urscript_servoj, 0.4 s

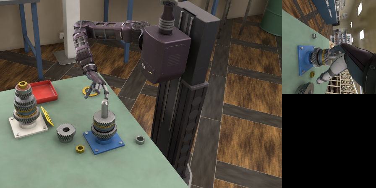R joints 75 52 -86 127 101 -33 -72, 383 14 152, 43 48 -77, -56 81 19, 81, tips 13 -11 103, 20 89 104, 5 90 105, -8 33 56, -18 33 50. Torso joints 589. Base. Camera 847 1045 992, -46 -68 -58, -86 50 10
servoj([1.3046, 0.9040, -1.4925, 2.2251, 1.7637, -0.5712, -1.2619])
rq_move(0)
set_thumb([0.013, -0.011, 0.103])
set_index([0.020, 0.089, 0.104])
set_middle([0.005, 0.090, 0.105])
set_ring([-0.008, 0.033, 0.056])
set_little([-0.018, 0.033, 0.050])
set_torso([0.589])
set_base([0.000, 0.000, 0.0000])

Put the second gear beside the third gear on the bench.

servoj([1.3093, 0.7679, -1.4882, 2.2509, 1.6458, -0.5664, -1.3509])
set_middle([0.005, 0.090, 0.106])
set_ring([-0.008, 0.034, 0.055])
set_little([-0.018, 0.033, 0.049])
set_base([0.000, 0.000, -0.0002])
